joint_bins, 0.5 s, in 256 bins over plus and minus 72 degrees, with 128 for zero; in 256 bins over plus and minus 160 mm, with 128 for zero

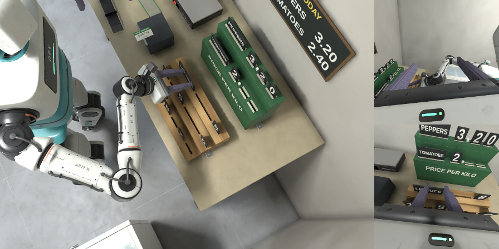R joints 74 31 -93 120 21 -71 -101, 532 -13 145, 75 28 -60, 35 -94 0, 47. L joints 61 56 -9 133 -66 62 27, 336 80 516, 30 -93 -20, -87 -36 35, 128. Torso joints 392. Base. Camera 460 -500 1312, 5 26 -96, 99 -13 2

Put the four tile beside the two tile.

112 116 115 147 104 99 145 93 128 128 128 128 128 128 128 255 128 128 128 128
